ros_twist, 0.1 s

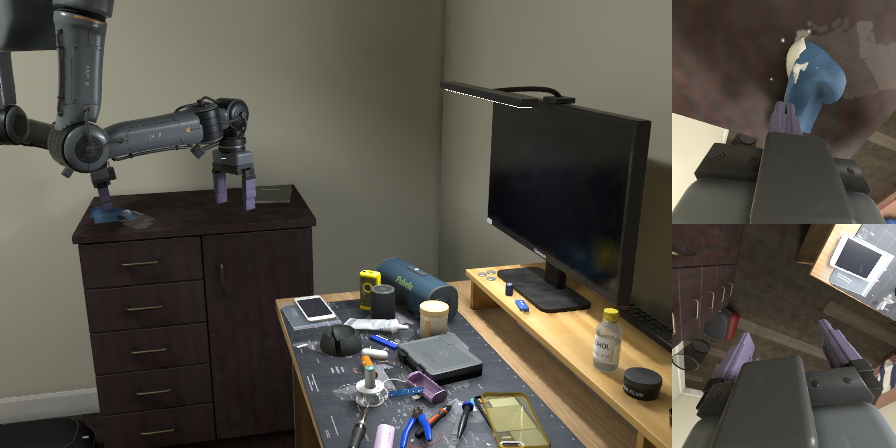R 344 -250 148, 0 0 -100, 0 -100 0, 94. L 351 387 26, 13 -6 -99, -39 -92 0, 2. Base. Camera -631 -1496 550, 70 66 -28, 68 -73 -2

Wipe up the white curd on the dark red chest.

right_twist: {linear: {x: 0.000, y: 0.000, z: 0.000}, angular: {x: 0.00, y: 0.00, z: 0.00}}
right_gripper: {position: 0.094}
left_twist: {linear: {x: 0.054, y: 0.021, z: -0.021}, angular: {x: 0.00, y: 0.00, z: 0.00}}
left_gripper: {position: 0.000}
cmd_vel: {linear: {x: 0.000, y: 0.000}, angular: {z: 0.00}}
